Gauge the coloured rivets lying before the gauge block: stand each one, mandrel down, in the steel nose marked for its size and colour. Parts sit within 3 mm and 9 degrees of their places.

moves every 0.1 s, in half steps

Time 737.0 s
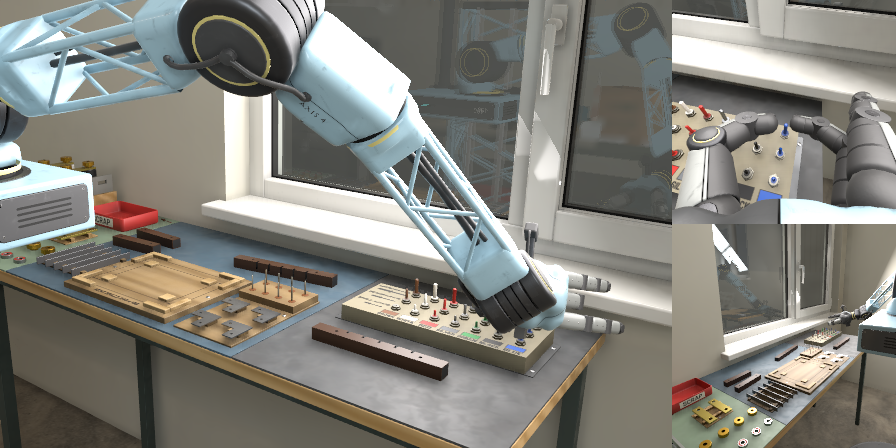C516 R585603514538535586591498459014t500480658i530597677m500518660r470624657e480497426

R413472501474460497500
R396472524469450501500i500494503
R385476538465444502500i500494503
R383478552465440504500i500494503
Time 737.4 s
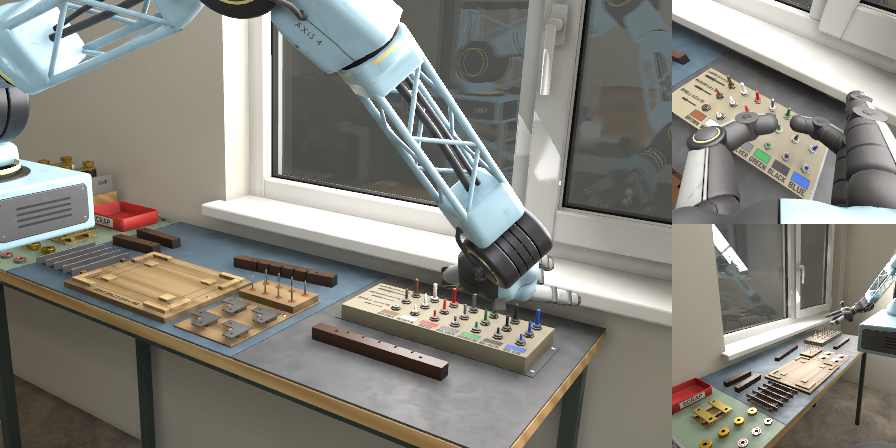C516 R564598517512552585599491492014t500480658i530590680m500518660r470624657e479478436

R382480560464438506500i500494502
R384482567464438506500i500494502
R386484571464440506500i500494502
R387486577464440506500i500494502
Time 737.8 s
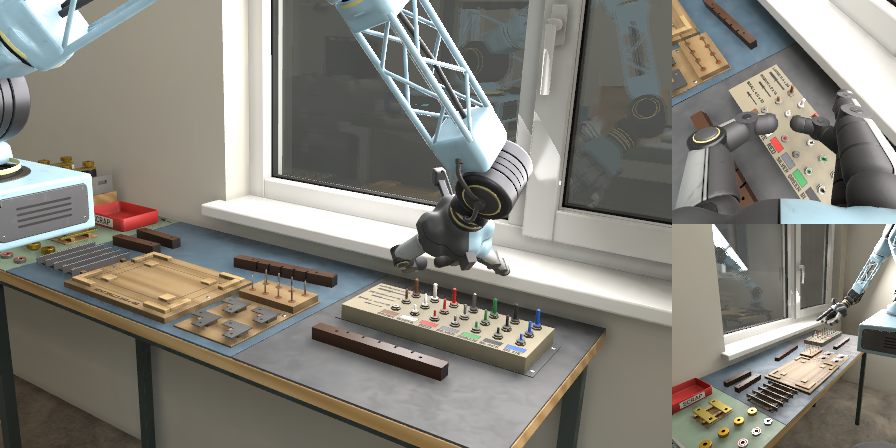C516 R543595527482568571596495528014t500480658i530578685m500518660r470624657e478462459

R391488578464440506500i500494502
R395488579464440506500i500494502
R399490577467444504500i500494502e486468625
R403492576469446503500i500494502e483474619
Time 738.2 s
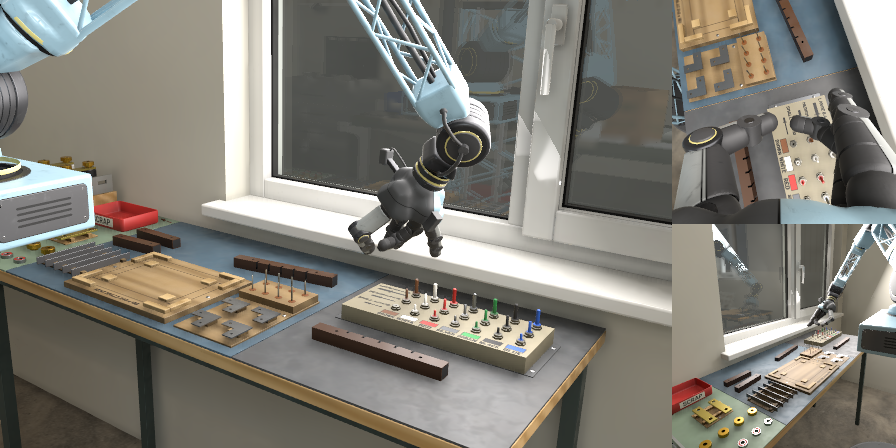C516 R518593543456582537575511566014t500480659i530568688m500518660r470624657e476453484

R405494575469446501500i500494501
R409494575469446501500i500494501
R409494577470446499500i500494501
R407496577472448499500i500494501
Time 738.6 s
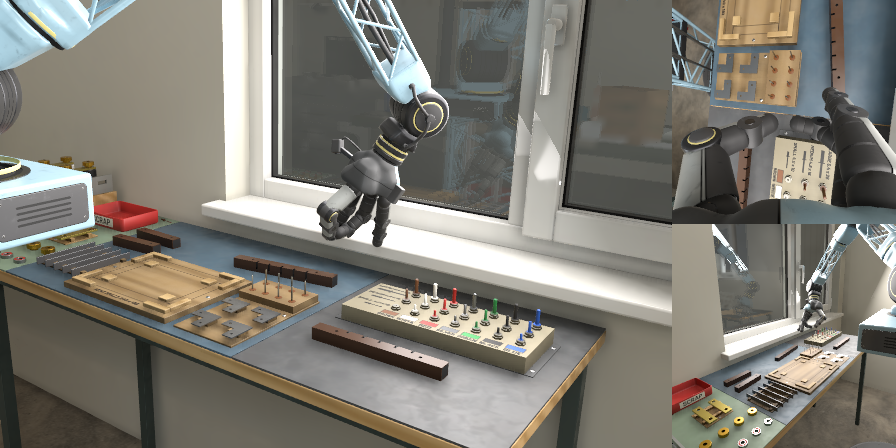C516 R501592555449585507551524583014t500481658i530561689m500518660r470624657e470449508

R409496577472448497500i500494501
R411496578474448495500i500494501
R411496576475448493500i500494501
R411498576475450491500i500494501
